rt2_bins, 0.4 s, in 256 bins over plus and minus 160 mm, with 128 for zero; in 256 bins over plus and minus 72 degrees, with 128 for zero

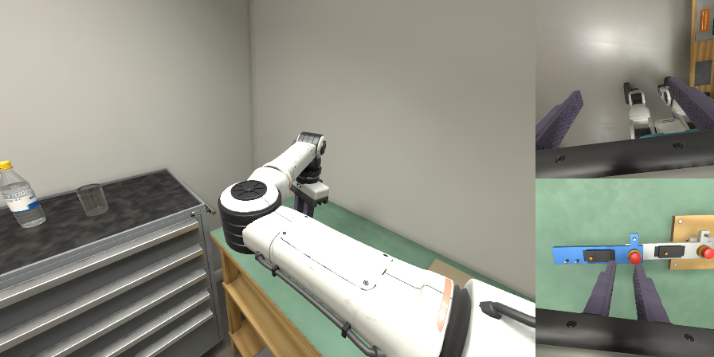R 492 -484 142, 3 0 -100, 98 -18 3, 26. L 409 163 319, 0 0 -100, 0 -100 0, 128. Base. Head -40 25. Camera 141 -59 561, 70 -58 -42, -64 -77 0

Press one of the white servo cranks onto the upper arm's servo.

0 87 100 127 129 129 77 203 128 128 128 128 128 128 0 128 128 128 128 128
